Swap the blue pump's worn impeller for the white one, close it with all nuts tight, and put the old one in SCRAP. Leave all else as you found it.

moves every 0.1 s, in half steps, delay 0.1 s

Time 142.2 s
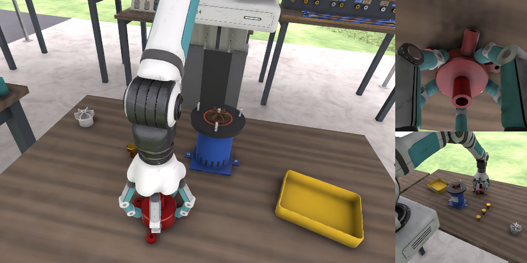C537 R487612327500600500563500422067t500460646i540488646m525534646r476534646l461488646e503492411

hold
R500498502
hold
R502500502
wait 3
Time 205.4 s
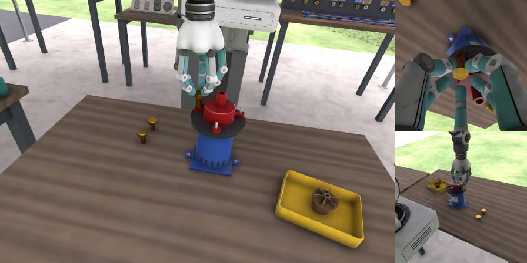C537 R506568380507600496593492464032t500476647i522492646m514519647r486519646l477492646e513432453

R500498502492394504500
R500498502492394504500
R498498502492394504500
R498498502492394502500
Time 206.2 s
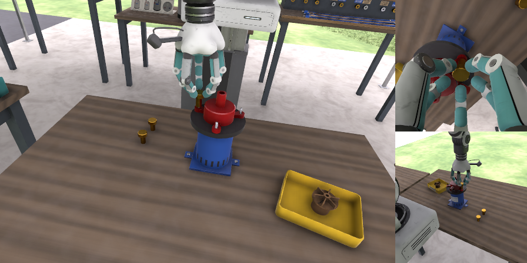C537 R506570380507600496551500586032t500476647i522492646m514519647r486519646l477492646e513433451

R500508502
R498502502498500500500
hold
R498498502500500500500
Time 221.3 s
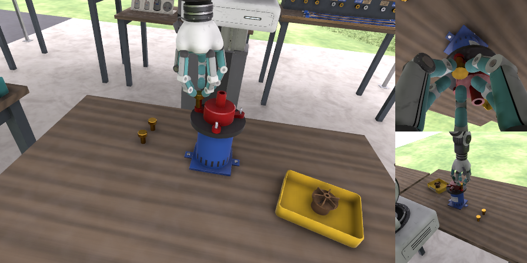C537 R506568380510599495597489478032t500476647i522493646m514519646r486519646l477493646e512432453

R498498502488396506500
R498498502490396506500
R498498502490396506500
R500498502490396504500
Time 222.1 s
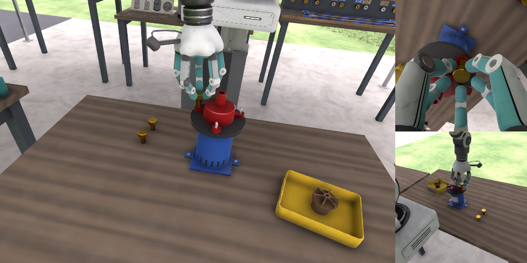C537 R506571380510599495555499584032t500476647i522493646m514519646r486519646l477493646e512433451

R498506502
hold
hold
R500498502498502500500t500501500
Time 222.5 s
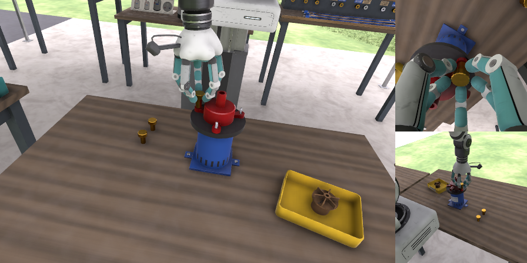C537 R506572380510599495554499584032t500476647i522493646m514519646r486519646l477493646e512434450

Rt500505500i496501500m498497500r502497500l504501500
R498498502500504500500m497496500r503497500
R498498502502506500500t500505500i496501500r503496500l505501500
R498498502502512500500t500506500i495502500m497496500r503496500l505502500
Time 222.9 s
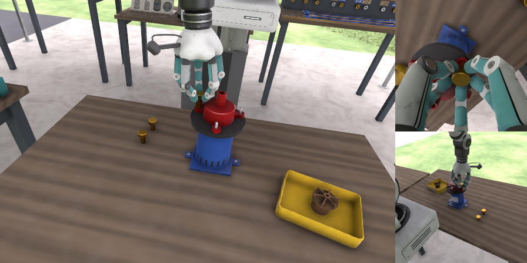C537 R506572380510599495557499582025t500480647i520493647m512517647r488517647l480493647e512434450

R500498504502526498500t500501500i499500500m500499500r501498500l501500500
R500498504504556496500t500506497i492503496m495493496r504493496l508502496
R498500504508584496500t500512493i485505491m490487491r509487491l515505491
R498500502510598496500t500516490i479508487m486483487r512483487l521507487
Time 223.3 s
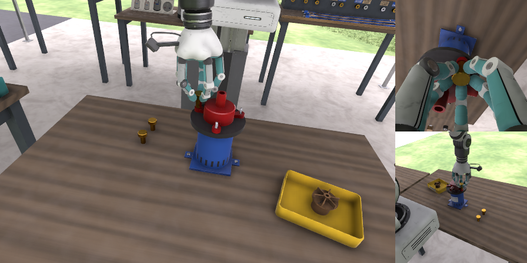C537 R506572380510599494579496561022t500481647i518494647m511515647r489516647l482494647e512433451

R500498502510602494500i481507488m487483487
R500496504510602494500r511483488l519506488
R500496504510600494500t500514492
R500496504512602494500i481506488l518505489
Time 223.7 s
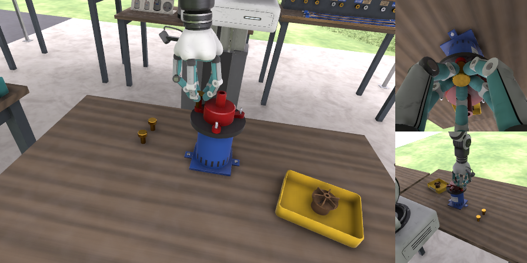C537 R506572380509599494597490480021t500482646i518495646m511515646r490516646l483495646e512433451

R500496504512604494500
R500496502510604494500
R500496502510606494500
R500496502512606494500
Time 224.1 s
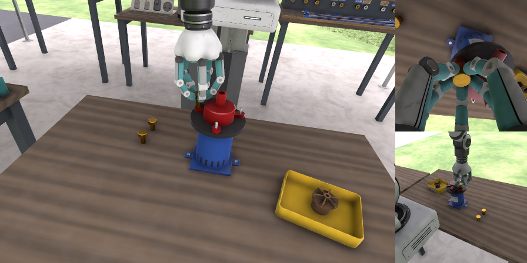C537 R506572380509599495554491416021t500482646i518494646m511515647r490516646l483495645e512433450

R500496502512606492500
R500496502510606492500r509483489l517505491
R500496502510606494500
R500496502510606494500
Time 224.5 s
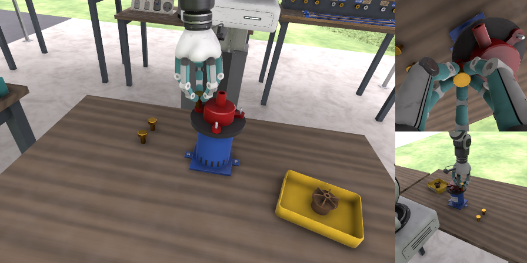C537 R506572380509599495487496401021t500482646i518494646m512515647r491516645l483495645e512434450

R500496502510606492500
R500496502510606492500i480507487m485483486r508483490l516505491
R500496502510606492500
R500496502510606492500
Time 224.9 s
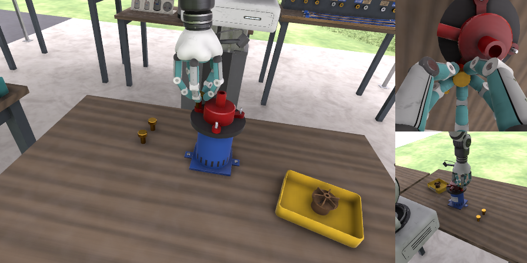C537 R506572380509599495414505449020t500482646i518495646m511515646r490515645l483494645e512434450

R498496502510606494500
R500496502510606494500
R500496502508606492500i479506487r508485491
R500496502508606492500m487484488
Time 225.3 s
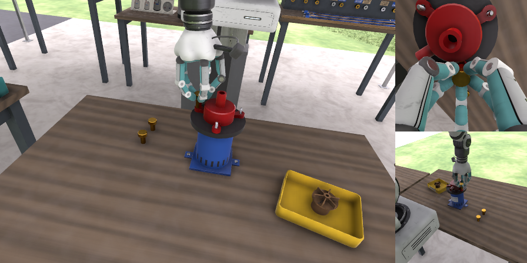C537 R506572380509599495402510516020t500481647i518495646m511514646r490515645l483494646e512434450

R500496502510606494500
R500496502510606494500
R500496502508604494500
R500496502508602494500
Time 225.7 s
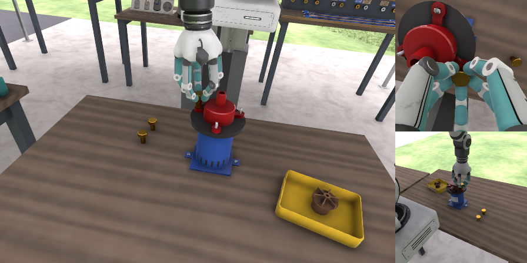C537 R506572380509599495444509582020t500481647i518495646m510514646r489515645l483493646e512434450

R500496502508586494500t501515491i480505487l518507489
R500496502504548496500
hold
hold
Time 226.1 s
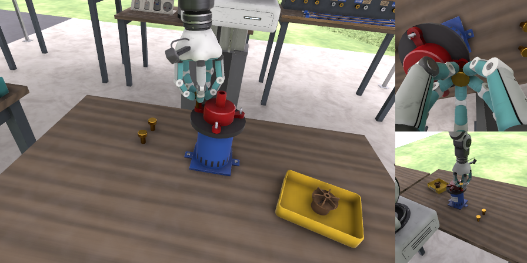C537 R506572380510599495490506599020t500481646i517495645m510514646r489515645l482493646e512434450

R500494502t501513493i483503490m490486490r508487492l516507491
R500490502t500506497i493501496m496494496r503494497l507503496
R500480502498488498500t500499500i500501500m500500501r499500500l500500499
R500470502496472500500i500501500m500501500l499500500
R498474502492440502500i500500499r500501500l499500500
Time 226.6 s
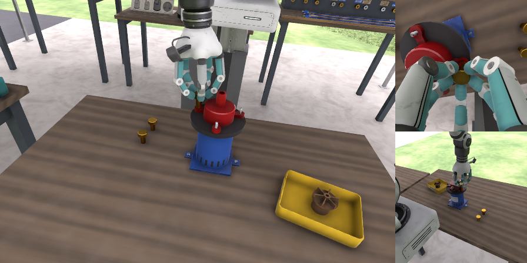C537 R506569380510599494481507598023t500480647i519495646m511516647r488515646l482493646e512432452

R500492504490410504500t500499500m500500499r500501500
R498500502488398504500t500496500i504498500m503503500r498504500l496499500
R498500500488396504500t500496500i504498501
R498498502490396506500m503503501r498503501
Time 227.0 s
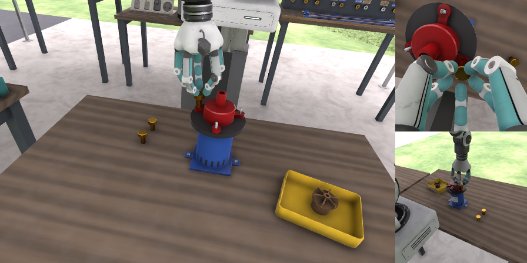C537 R506568380511599494427512567026t500478647i520494645m512517646r487517646l480493646e512432453

R498498504490394506500
R498498502488394504500
R498498502488396504500
R498498502488396506500
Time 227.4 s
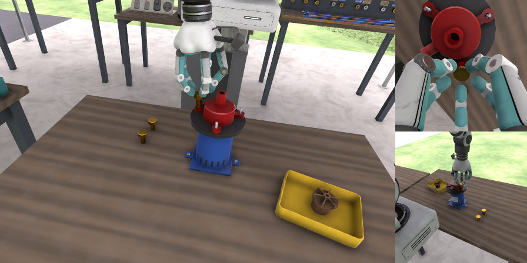C537 R506568380511599494402510484031t500476647i522493646m514519647r486519647l478492646e512432453

R500498502488394506500
R500498502488394506500
R498500502490396506500
R498500502490396506500
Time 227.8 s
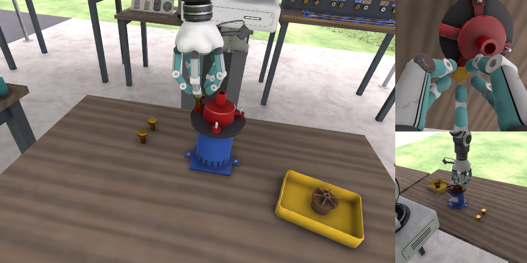C537 R506568380510599495442501418031t500476647i522493646m514519647r486519647l478492646e512432453

R498498502488396504500
R498496502488396504500
R498498504488394506500
R500498502488394506500
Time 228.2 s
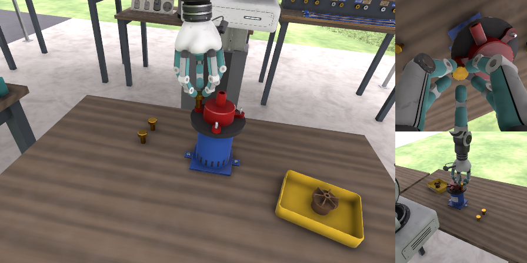C537 R506568380511599494507494400031t500476647i522493646m514519647r486519647l478492646e512432453

R500498502490396506500
R498498502490396506500
R498498502488396506500
R498498502488396506500
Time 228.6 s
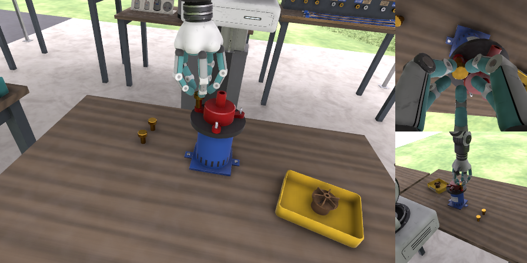C537 R506568380510599495576489436031t500476647i522493646m514519647r486519647l478492646e512432453

R498498504488394506500
R498500504490394506500
R498500502490398504500
R500506502492422504500
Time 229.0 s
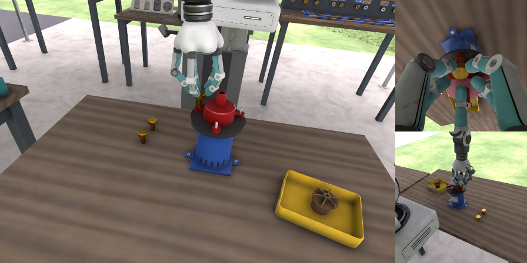C537 R506569380510599495599491511031t500476647i522493646m514519647r486519647l478492646e512432453

R498516502494454502500
R500518502496478500500
R498512502
R498504504500500500500
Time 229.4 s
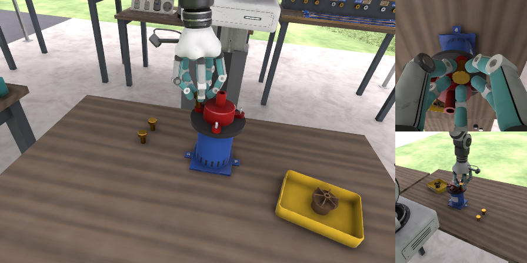C537 R506572380510599494591493541031t500476647i522493646m514519647r486519647l478492646e512433451

hold
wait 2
R498498502500502500500t500503500i498500500m498498500r502498500l502501500
Rt500505500i496501500m497496500r503496500l504502500
R500498502500504500500t500505500m497496500r503496500
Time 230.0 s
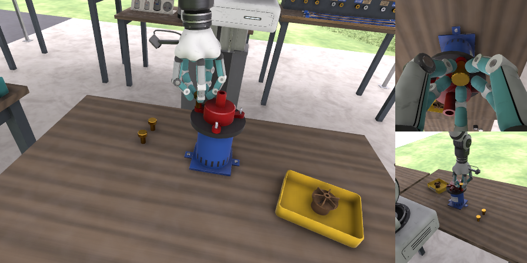C537 R506572380510599494591493540031t500477647i522493646m514519647r486519647l478492646e512433451

R500498502500506500500t500505500i496501500m497496500r503496500l504502500
R498498502502512500500t500500499i496501500m499499499l499500500
R498500502502526498500t500504498i497501498m497496497r503496497l504501498
R500500502506556496500t500509495i490504494m492489493r508489493l512503494
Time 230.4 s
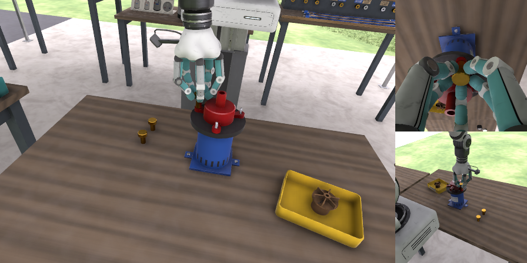C537 R506572380510599494594493533024t500480647i518494647m512516647r489516648l480494647e512433450

R500498502510586496500t500514493i484506490m488484489r511484488l519505489
R498498502510600494500t500514492i484507490m487484489r511483488l519505489
R498498502510602494500t500515492i482507489m486484488r512482488l520505489
R498498502510602494500r511482488
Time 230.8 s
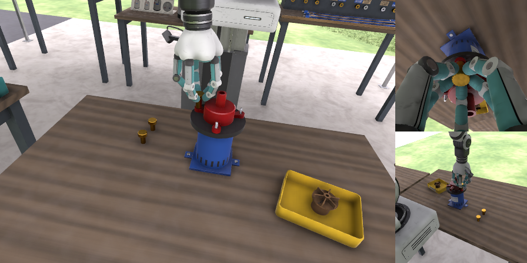C537 R506572380510599494595489470021t500482646i517494646m512514646r490515646l482495645e512434450

R498496502512602494500m485484487l519504489
R498496502512602494500i482507489
R500498502510604494500
R500498502510604494500
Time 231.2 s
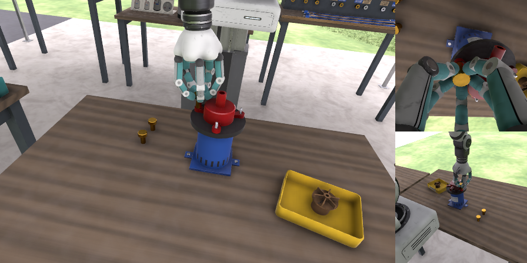C537 R506572380510599495546491412021t500482646i517494646m512514647r490515646l483495645e512434450

R498496504510602492500
R498498502512602492500i482508488m484484487r510482488l518503490
R500498502512602492500
R500496504510602494500
